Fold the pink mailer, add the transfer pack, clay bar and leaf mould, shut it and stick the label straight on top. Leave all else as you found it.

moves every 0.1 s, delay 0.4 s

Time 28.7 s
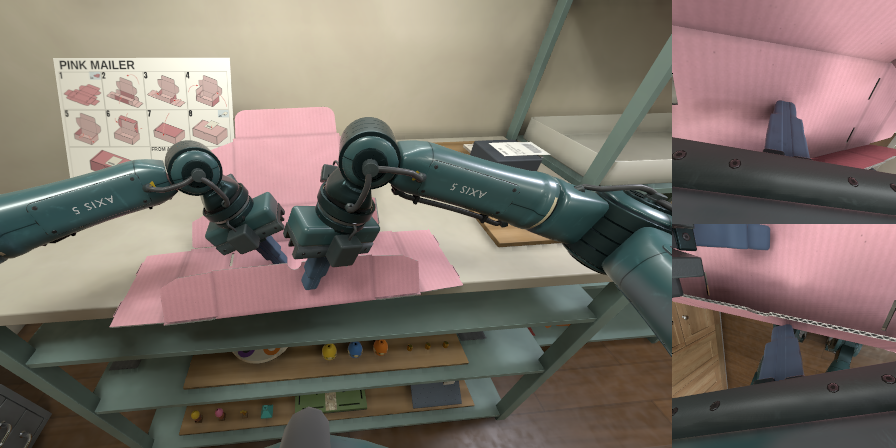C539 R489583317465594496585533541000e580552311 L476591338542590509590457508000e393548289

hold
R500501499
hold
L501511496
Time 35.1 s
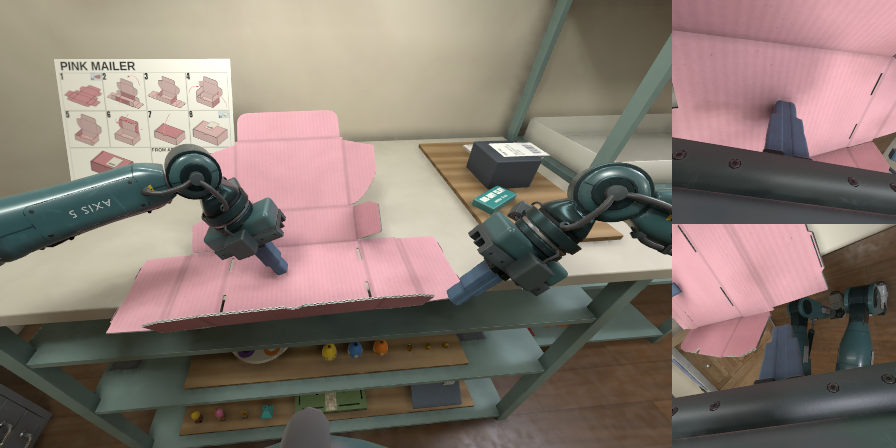C539 R541586312438578495578560484000e628550265 L477592335542590505590457503000e392548289

R493487534e488509528 Le501501501
R491484538e485508531
R480485536
R469488527
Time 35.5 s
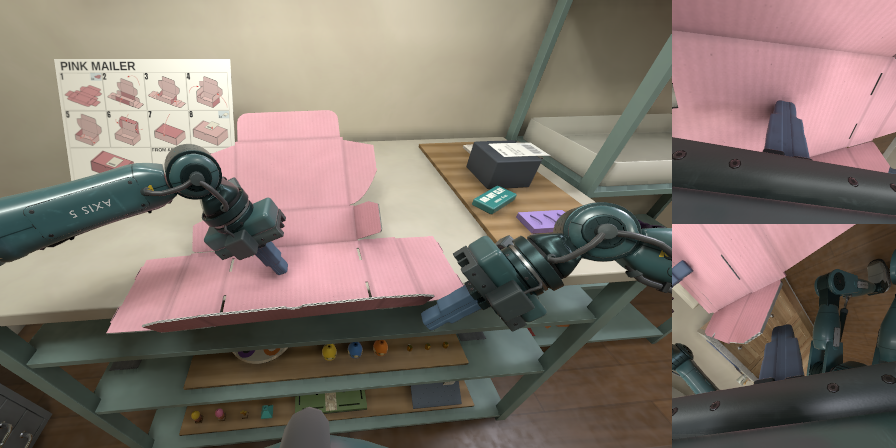C539 R529587307426566491566570472000e629551262 L477592335542590505590457503000e392548289

R463492517
R461497505
R466500497
R479502495
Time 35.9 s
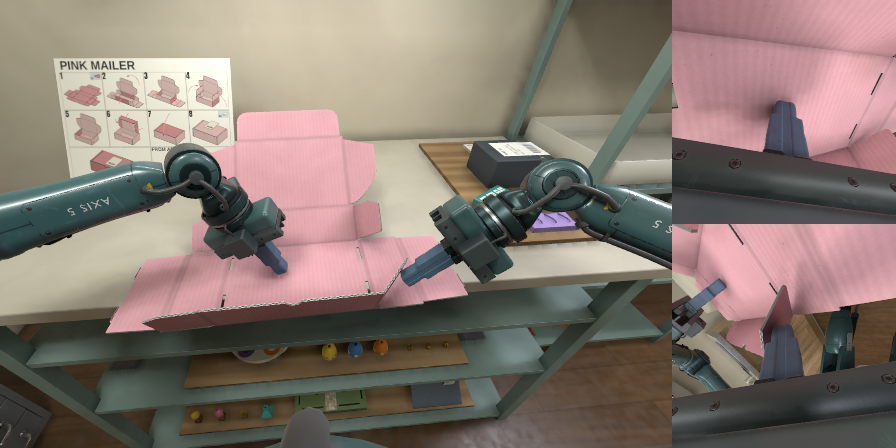C539 R523581321425566491565570472000e622555276 L477592335542590505590457503000e392547289

R496501499
R520501504
R540501506
R549505498500500500500
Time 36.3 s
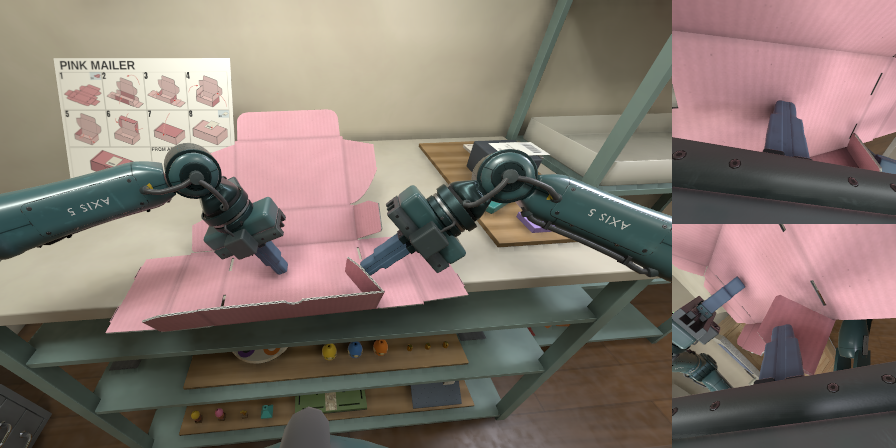C539 R508579322425566491566570472000e613558288 L477592335542590505590457503000e392547289

R548510489502498499500
R550512492507493495500
R553511502512489491500
R555510508515487490500
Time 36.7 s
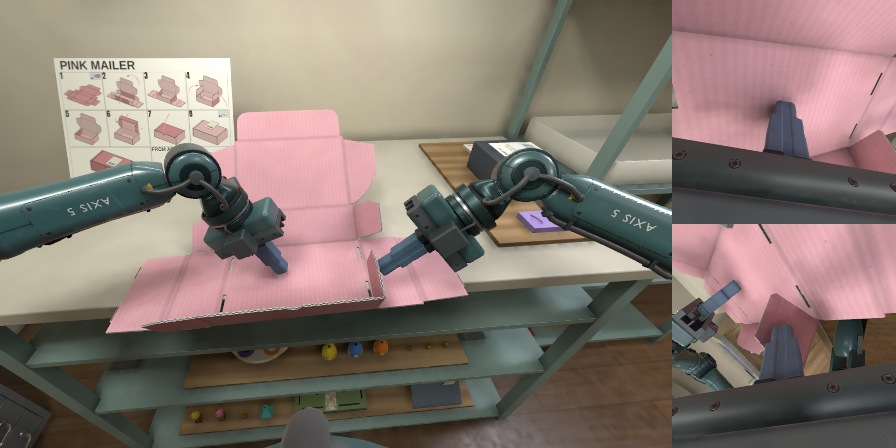C539 R518579323425566492565571472000e616557284 L477592335542590505590457503000e392547289

R553510509515487490500
R546514509513489491500
R535519508511491492500
R519527505506494495500
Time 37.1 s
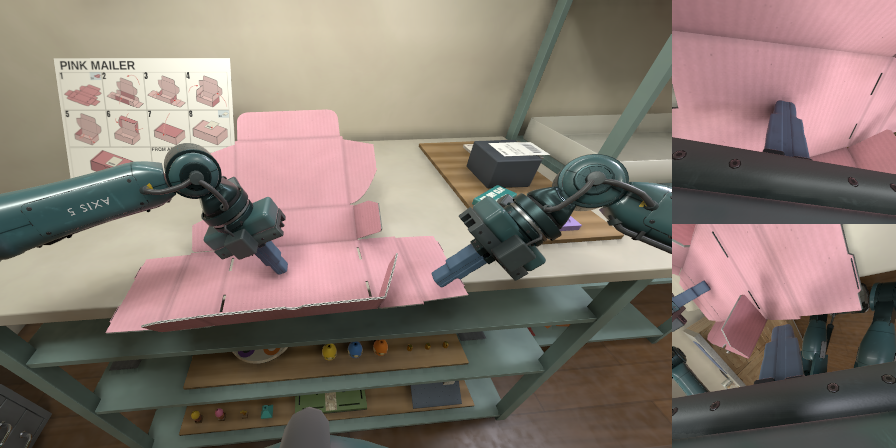C539 R540584321432573493573567488000e626553270 L477592335542590505590457503000e392547289

R505532504502498498500
R495531503
R490525501e498504505
R486514500
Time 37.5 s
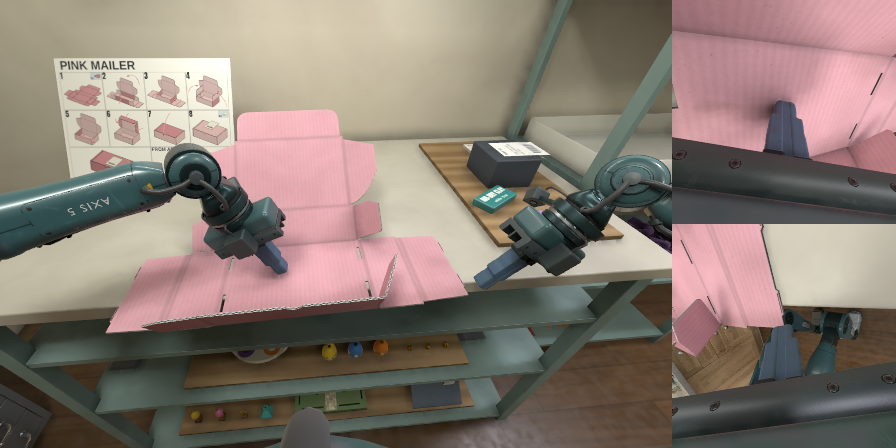C539 R557590324442581498581558512000e629549262 L477592335542590505590457503000e392547289

R483502500
R486489500
R492478501501500500500
R495472500502500501500
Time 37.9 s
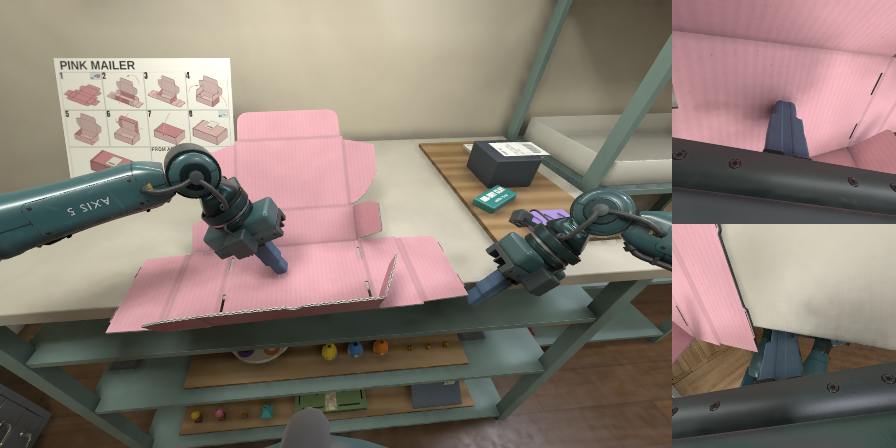C539 R555601324442582498581558512000e629551263 L477591335542590505590457503000e392547289

R493472500503500501500
R495482501
R498494501501500500500
hold
